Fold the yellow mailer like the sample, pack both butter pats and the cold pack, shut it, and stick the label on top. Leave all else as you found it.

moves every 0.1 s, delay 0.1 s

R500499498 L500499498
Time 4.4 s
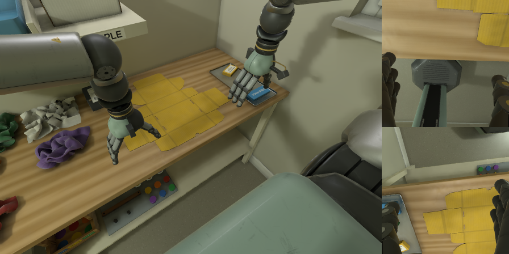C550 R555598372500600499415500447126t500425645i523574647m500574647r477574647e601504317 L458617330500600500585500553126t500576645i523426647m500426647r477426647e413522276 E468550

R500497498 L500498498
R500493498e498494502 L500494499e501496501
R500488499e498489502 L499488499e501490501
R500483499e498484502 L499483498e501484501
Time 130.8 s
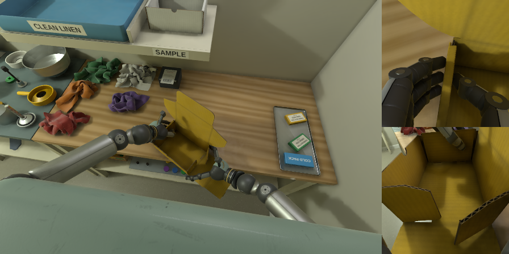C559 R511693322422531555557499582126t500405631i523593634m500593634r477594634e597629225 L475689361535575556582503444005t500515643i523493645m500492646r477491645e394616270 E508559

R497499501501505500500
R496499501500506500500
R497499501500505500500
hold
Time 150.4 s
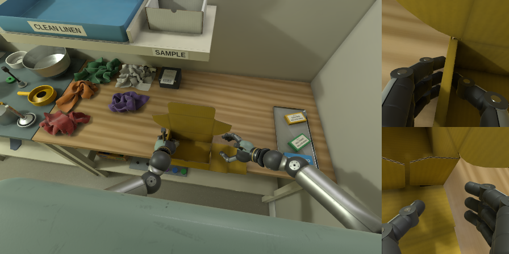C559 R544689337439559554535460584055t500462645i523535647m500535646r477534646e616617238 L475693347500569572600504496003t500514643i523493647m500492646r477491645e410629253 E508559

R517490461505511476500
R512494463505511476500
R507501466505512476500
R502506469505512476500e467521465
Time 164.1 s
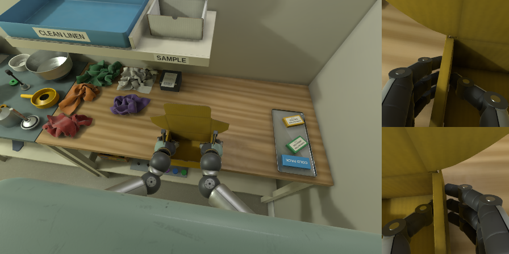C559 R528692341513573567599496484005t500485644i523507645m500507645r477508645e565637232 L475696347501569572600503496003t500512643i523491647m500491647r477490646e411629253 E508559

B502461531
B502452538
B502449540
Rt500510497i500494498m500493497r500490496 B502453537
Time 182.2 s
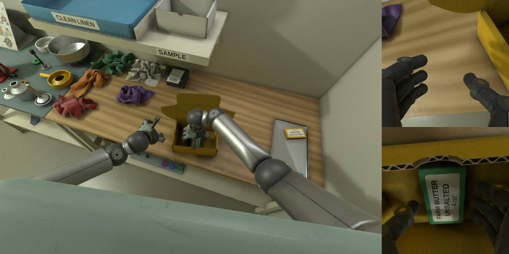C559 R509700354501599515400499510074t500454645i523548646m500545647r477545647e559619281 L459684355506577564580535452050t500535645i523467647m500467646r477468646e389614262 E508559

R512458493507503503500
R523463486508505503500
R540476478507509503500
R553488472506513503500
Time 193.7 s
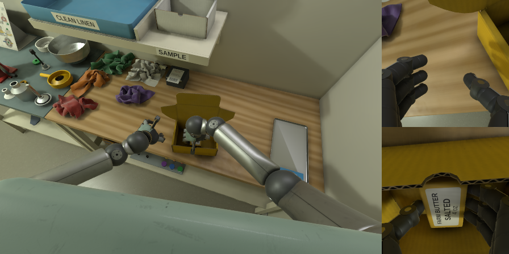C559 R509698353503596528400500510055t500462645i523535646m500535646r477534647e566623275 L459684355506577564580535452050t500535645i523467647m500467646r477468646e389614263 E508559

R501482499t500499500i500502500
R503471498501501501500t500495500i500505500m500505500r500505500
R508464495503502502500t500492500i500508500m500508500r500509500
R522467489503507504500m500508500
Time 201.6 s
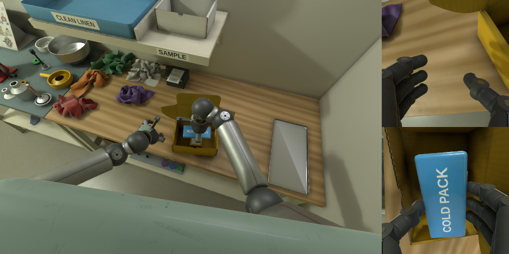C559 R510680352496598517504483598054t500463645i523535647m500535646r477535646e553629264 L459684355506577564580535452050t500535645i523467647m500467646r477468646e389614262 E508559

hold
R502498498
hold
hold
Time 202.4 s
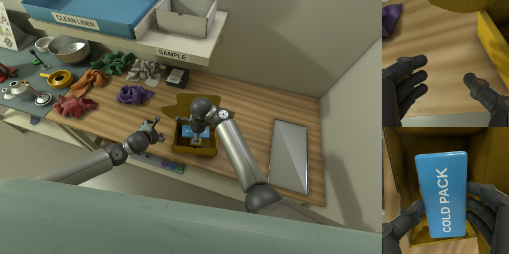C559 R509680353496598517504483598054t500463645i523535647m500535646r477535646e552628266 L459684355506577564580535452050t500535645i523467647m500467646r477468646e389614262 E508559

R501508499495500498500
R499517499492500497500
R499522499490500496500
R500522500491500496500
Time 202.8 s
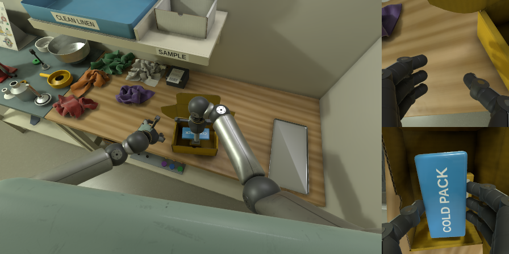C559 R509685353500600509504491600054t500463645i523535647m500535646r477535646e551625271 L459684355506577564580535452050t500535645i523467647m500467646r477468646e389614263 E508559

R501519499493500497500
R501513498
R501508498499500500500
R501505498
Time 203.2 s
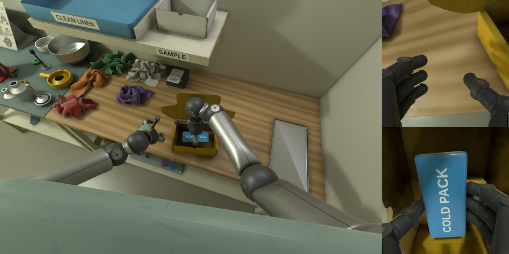C559 R509693352504600500504500600054t500463645i523535647m500535646r477535646e549620278 L459684355506577564580535452050t500535645i523467647m500467646r477468646e389614262 E508559

hold
R501500499
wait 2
Rt500506500i500497500m500496500r500497500
Rt500501500i500499500m500499500r500499500
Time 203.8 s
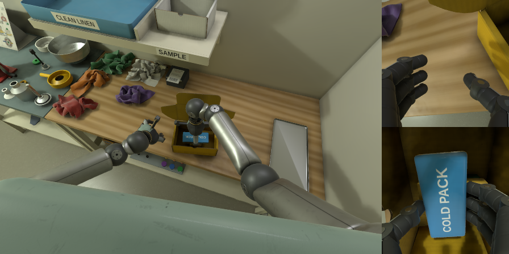C559 R509694353503600500504500600054t500463645i523535646m500535646r477535646e549620278 L459684355506577564580535452050t500535645i523467647m500467646r477468646e389614263 E508559

Rt500499500i500501500m500501500r500501500
hold
Ri500502500m500501500r500502500
Rt500499500i500502500m500502500
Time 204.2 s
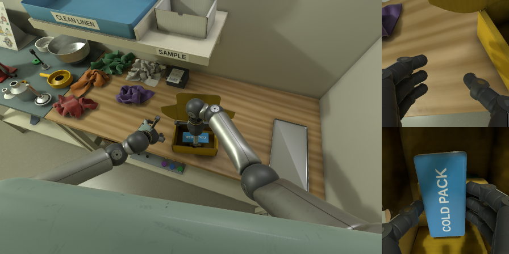C559 R509694353503600500504500600057t500461645i523536646m500536647r477536647e549620278 L459684355506577564580535452050t500535645i523467647m500467646r477468646e389614263 E508559

Rt500497500i500505500m500504500r500504500
Rt500496500i500506501
Rt500497500
Rt500499500i500505501
Ri500504500
Ri500504500e501494507
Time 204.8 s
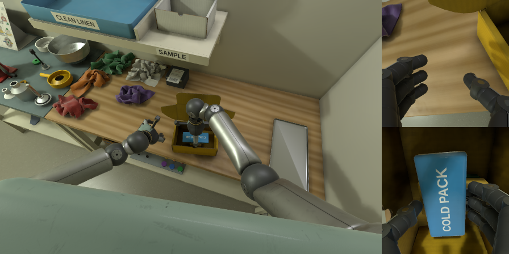C559 R509694353503600500504500600063t500458645i523539647m500539647r477540647e549620279 L459684355506577564580535452050t500535645i523467647m500467646r477468646e389614263 E508559

hold
Re502493510
Ri500502500
R501497499
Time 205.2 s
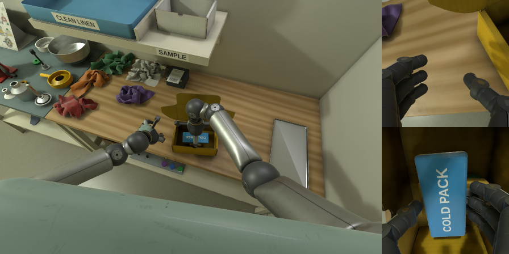C559 R509695353503600500504500600063t500458645i523541647m500540647r477540647e550619281 L459684355506577564580535452050t500535645i523467647m500467646r477468646e389614263 E508559

R501492498500500500500i500501500 L501498499
R501484496502500501500i500499500 L502496499500502501500
R505475489507500502500i500498500 L504491500500506503500
R512468484512501503500 L506484501500511505500
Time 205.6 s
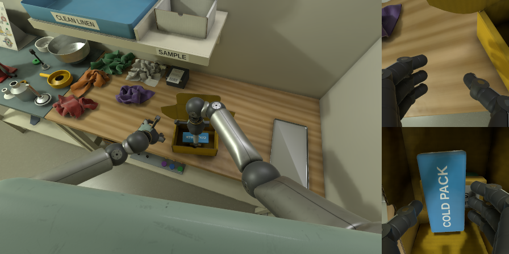C559 R509691352503600501504499600063t500458645i523542647m500540647r477540647e550620279 L460683355506577564580535451050t500535645i523467647m500467646r477468646e389614262 E508559

R524465483516502504500e515524458 L510476502500516507500
R534462486519502504500i500499500 L512471503500520509500
R542460494518502502500 L513469505499522510500
R544459503516502502500 L513467507499523511500e502493523
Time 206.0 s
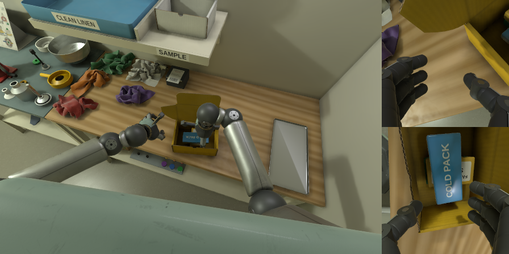C559 R518676347497597524506476597063t500458645i523541647m500540647r477540647e556631261 L463674356512578562563542435050t500535645i523467647m500467646r477468646e387610266 E508559

R543459510514502501500 L512467509499523511500e505493528
R542461512513502501500 L511468511499522510500
R536468515512502501500 L512471512499521510500
R529477518512502501500e542497501 L514476512499519509500
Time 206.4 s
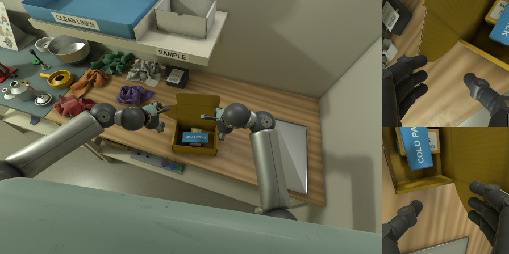C559 R536659350496589545510456589063t500458645i523541647m500540647r477540647e561633252 L468660360520581556530549418050t500535645i523467647m500467646r477468646e388607277 E508559

R518491519510501501500e566490507 L516485512499514507500
R509503517507501501500e571482512 L515493511499510505500
R505505510504501500500e547485509 L510497507
R502502502502500500500e517494503 L503499501500502501500
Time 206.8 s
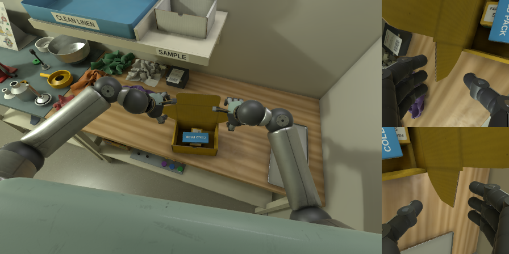C559 R544654359496582557512443582063t500458645i523541647m500540647r477540647e584630255 L474653366523583550505551414050t500535645i523467647m500467646r477468646e395606289 E508559

hold
hold
hold
hold
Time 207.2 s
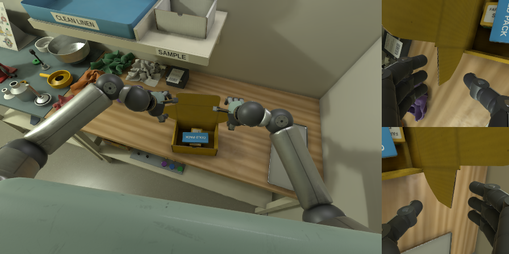C559 R544654360496581559512442581063t500458645i523540647m500540647r477540647e589628255 L475653367523584550503551414050t500535645i523467647m500467646r477468646e396606290 E508559

L502500500
R501500500
R500500499 L501500499
hold
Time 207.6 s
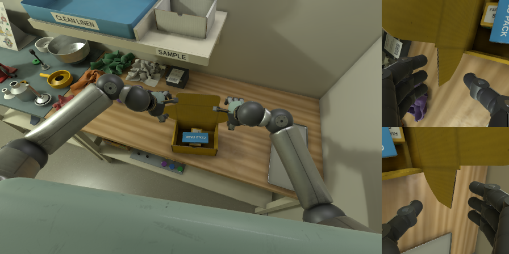C559 R544654360496581559512442581063t500458645i523540647m500540647r477540647e589628255 L475653367523584550503551414050t500535645i523467647m500467646r477468646e396606290 E508559

hold
hold
R500502501t500504500i500497500m500497500r500497500 L501502500t500497500i500503500m500503500r500503500
R500505503t500505500i500495500m500495500r500495500 L501505502t500495500i500505500m500505500r500504500
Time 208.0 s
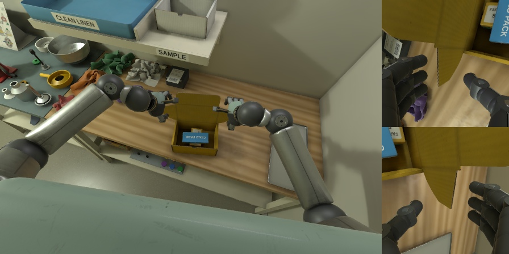C559 R544655360496581559512442581063t500458645i523540647m500540647r477540647e589628255 L475654367523584550503551414050t500535645i523467647m500467646r477468646e396606290 E508559

R500506505500501501500t500505500i500495500m500495500r500495500 L502507504i500505500r500504500
R500508505t500505500i500495500m500495500r500495500 L502507504t500495500i500505500m500505500r500504500
R499508506t500505500i500495500m500495500r500495500 L502508504t500495500i500505500m500504500r500504500
R499508506t500505500i500495500m500495500r500495500 L502508504t500495500i500505500m500504500r500504500
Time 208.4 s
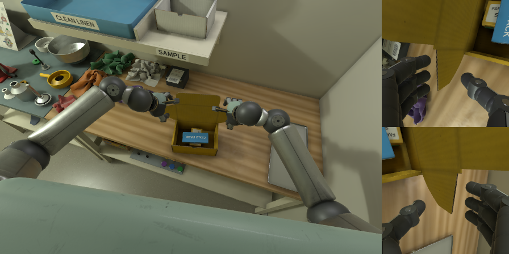C559 R544658362496581558514442581054t500463645i523535647m500535647r477535647e592626257 L475657368523584550503550414041t500530645i523472647m500472646r477472646e397607290 E508559

R499508505500500501500t500505500i500495500m500495500r500495500 L503508505t500495500i500505500m500504500r500504500
R500508505t500505500i500495500m500495500r500495500 L503508505t500495500i500505500m500504500r500504500
R499507505t500505500i500495500m500495500r500495500 L502507504t500495500i500505500m500504500r500504500
R500506504500501500500t500505500i500495500m500495500r500495500 L501506503t500495500i500505500m500504500r500504500
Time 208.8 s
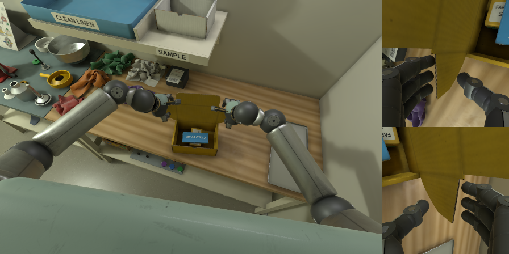C559 R543662365495581558514443581043t500468645i523530647m500529647r477529647e594625259 L476661371523584550503550414030t500525645i523478647m500477646r477476646e398609290 E508559

R499504502t500505500i500495500m500495500r500495500 L501504502t500495500i500505500m500504500r500504500
R499502501t500505500i500495500m500495500r500495500 L501502500t500495500i500505500m500504500r500504500
Rt500505500i500495500m500495500r500495500 Lt500495500i500505500m500504500r500504500
Rt500505500i500495500m500495500r500495500 Lt500495500i500505500m500504500r500504500
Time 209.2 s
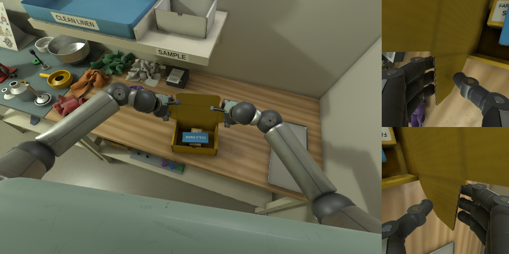C559 R543664367496581558515443581032t500474645i523524647m500523647r477523647e594624261 L477663372523584550503550414020t500519645i523484647m500481646r477481646e399609289 E508559

Rt500505500i500495500m500495500r500495500 Lt500496500i500505500m500504500r500504500
R500499499501500501500t500505500i500495500m500495500r500495500 L500499499500499500500t500496500i500505500m500504500r500504500
R500499498500501502500t500505500i500495500m500495500r500495500 L500499499500498499500t500496500i500505500m500504500r500504500
R500499497500504503500t500505500i500495500m500495500r500495500 L501499498500496498500t500496500i500505500m500504500r500504500
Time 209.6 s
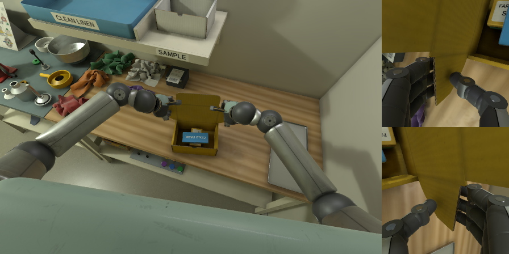C559 R543664367496581559515442580020t500479645i523518647m500517647r477518647e595624260 L477663372523584550504550414011t500515645i523489647m500486646r477486646e399609289 E508559

R500499496500510507500t500505500i500495500m500495500r500495500 L500499495500491494500t500496500i500503499m500504500r500504500
R500500494500515512500t500505500i500495500m500495500r500495500 L500499493499485490500t500496500i500500499m500504500r500504500
R498500492500519515500t500505500i500495500m500495500r500495500 L501500491499480487500t500501500m500504500r500499500
R497499492501522516500t500505500i500495500m500495500r500497500 L502500491499478485500t500501500i500499500m500505500
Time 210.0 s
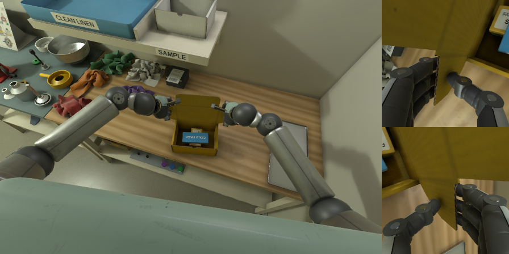C559 R543664365495581559532446578009t500485645i523512647m500512647r477512647e592626257 L477663371523582552520549415003t500511645i523493646m500490646r477488647e398611286 E508559

R497500492501522517500t500503500i500494500m500494500r500500499 L503500491499478484500t500495498i500502500m500502499r500504499e498509481
R497500492500521517500t500500499i500494500r500499499 L503500492499479485500t500486493i500507497m500505497r500511496
R496500493500520516500t500509496i500497498m500496498r500491497e491506488 L504500492500480485500t500478489i500511495m500509495r500516494
R494500493500519515500t500517492i500494496m500493496r500485495e493504490 L505499493500480485500t500478488i500510495m500510495r500517493
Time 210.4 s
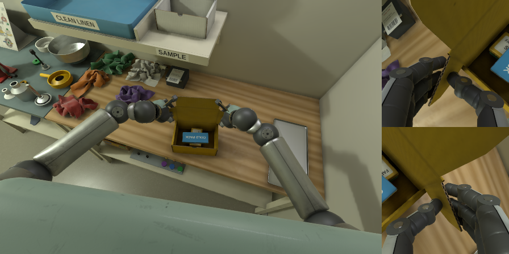C559 R542664363494579561567458561003t500487645i523506647m500507648r477515648e587630250 L477664368523578558556538427001t500510645i523494646m500492647r477486647e398615278 E508559

R494500493502518515500t500522489i500492495m500489494r500481493e495504490 L505498493500481485500t500480489i500507497m500510495
R494499494503518515500m500489494r500483493e498503490 L506498493500483486500i500508496m500511495
R494500495504518515500i500493497m500488494 L507499493500483486500t500482490i500509495
R493499496506517514500i500492496r500486494 L507499494500484487500i500510495
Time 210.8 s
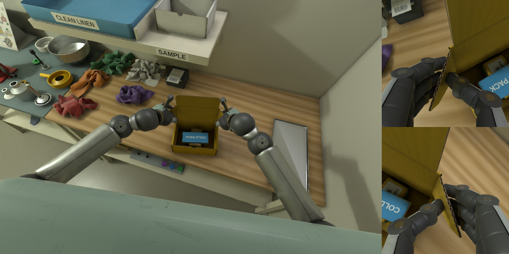C559 R539664360493577564589476539000t500491644i523503645m500506646r477510647e585632245 L479664366522574564581523446000t500508643i523495645m500492646r477489646e399619270 E508559

R493500497507516513500r500487495 L508499495500485487500
R492499497507516512500i500491495r500488496 L508499496500485488500
R491500497507515512500 L508499496500485488500m500510496r500512495
R491499498507513512500 L508499497500487488500e508505497
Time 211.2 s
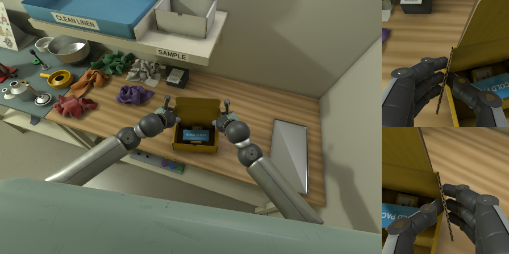C559 R536665359496570571599493513000t500491644i523504645m500506646r477508646e586632242 L482664364520571568594505467000t500508643i523495645m500493645r477490646e402623265 E508559

R491499499508512511500 L509499497501488488500
R491500499508511510500i500488494r500491496 L509500497502489489500
R492501496508508507500e492503496 L508502494507493491500i500511494m500509496r500511496
R493502492508506504500i500487493r500493497e495502495 L506503491512496493500
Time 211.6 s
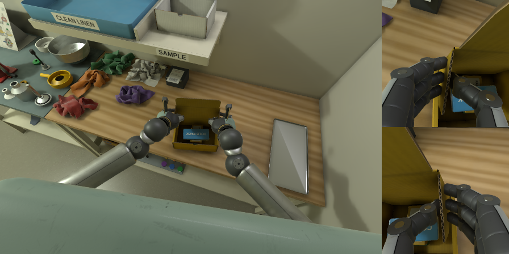C559 R534665359499563578599509494000t500491644i523506646m500506645r477506646e582633240 L485664363518567572598489486000t500508644i523495645m500493645r477490645e406625263 E508559

R495504489508504500500 L502506487517500496500i500513494r500509497
R495506487508502497500 L501508485521502498500
R495508486509502496500 L500510485524503500500e502504483
R496509486509502496500 L500511485526503500500i500514493m500509497e506505486
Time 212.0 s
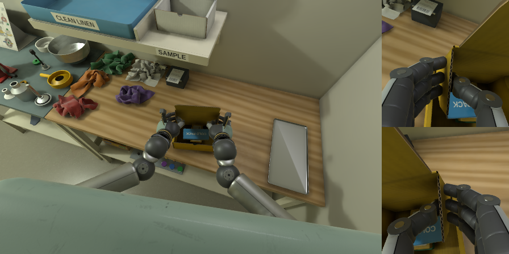C559 R533667355505554584599512487000t500491644i523505645m500506645r477507646e580634237 L485666359520548586598484486000t500508644i523494646m500493645r477492645e405626258 E508559

R496511486509502495500 L500513486526503500500
R496512487508503495500 L500513486526503500500
R497512489507503495500 L501513487524502501500
R497511490506502495500 L501512489522502501500i500515492r500508498
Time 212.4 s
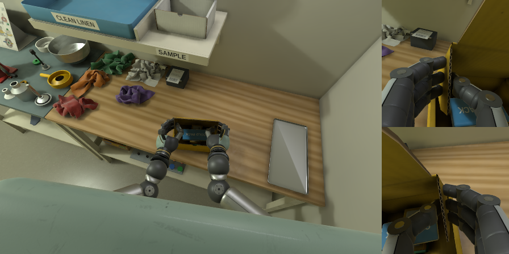C559 R532671350512542590598508483000t500491644i523504644m500506645r477508646e577635233 L484671354523514596597491478000t500508644i523494646m500493646r477492645e409629252 E508559

R498510491505501496500 L502510491518502501500
R497508493504501497500 L503507493514501500500
L503504495509501500500
hold
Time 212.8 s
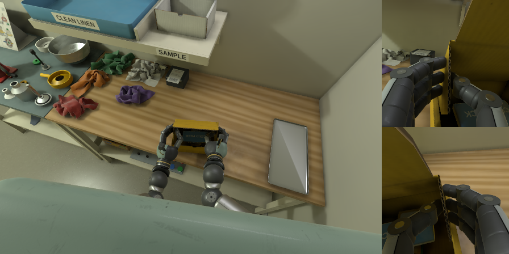C559 R532675347517533593598504480000t500491644i523504644m500506646r477508646e573636231 L483675351523489597597497476000t500508644i523494646m500492646r477492645e421633250 E508559

R498500499500499499500
Li500516491r500507497
hold
Rt500515493i500491496m500492497r500493497 Lt500480489i500517490m500510496r500508497
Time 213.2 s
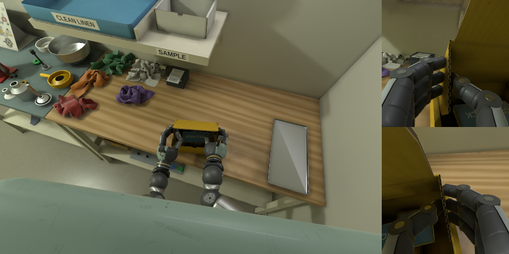C559 R532675347518532593598504480000t500491644i523504644m500506646r477508646e572636231 L483675351524486596597498476000t500508644i523494646m500492646r477492645e422634250 E508559

Rt500505498i500497499m500497499r500498499 Lt500478488i500518490r500509497
Rt500499500i500501500m500501500r500501500 Lm500511495
hold
Rt500499500
Ri500500499m500500499r500500499
Rt500497499i500502499m500502499r500502499 Li500519489
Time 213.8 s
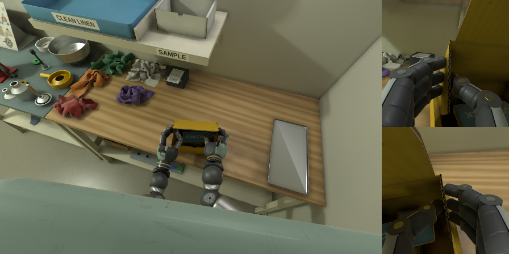C559 R532675347518532593598503480002t500489644i523507645m500508646r477510647e572636231 L483675351524487596597498476000t500508644i523494646m500492646r477491645e423634250 E508559

Rt500493500i500508500m500508500r500508499
Rt500489500i500514501m500513500r500512499
Rt500487501i500518502m500517500r500516500
Rt500486501
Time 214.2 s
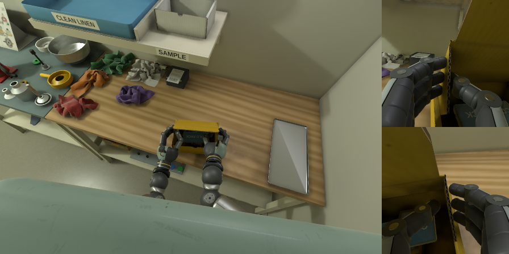C559 R532675347517532593598503481018t500482644i523517645m500518646r477519646e572636231 L484675350524486596597498476000t500508644i523494645m500493646r477491645e423634250 E508559

Rt500487501i500511501m500510501r500510501
Rt500492500r500505500
hold
hold
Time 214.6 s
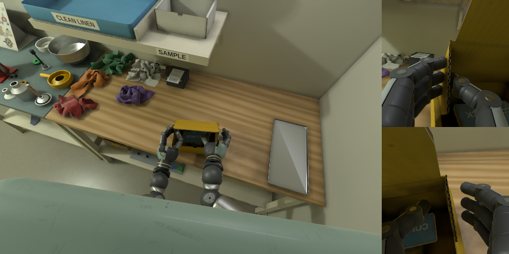C559 R532675347517532593598503481043t500469645i523530646m500530647r477530646e572636231 L484675351524486596597498475000t500508644i523494645m500493646r477491645e423634250 E508559

Rt500499500
hold
R500499498
R500499497 Li500520488r500509497
R499497491
R498494484
R500490477500499498500e509499488
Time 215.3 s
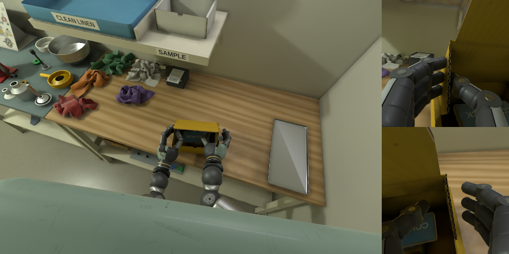C559 R531675345517532593598503481044t500468645i523530646m500530647r477531646e572636230 L484675351524487596597498475000t500508644i523494645m500493646r477491645e423634250 E508559

R505487475500497496500
R517483481499494492500
R528477488499491488500
R527466497499489485500
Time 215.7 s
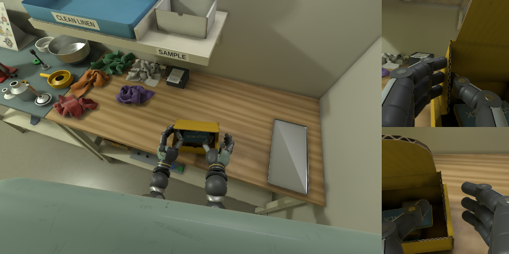C559 R534669336515532593599496486044t500468645i523530646m500530647r477531646e580635224 L484675351524486596597498475000t500508644i523494645m500493646r477491646e423634250 E508559

R518456503499488484500e541486507
R508451506499488483500e533487512
R501451507499487482500e525489513
R492460507499486481500e516493514
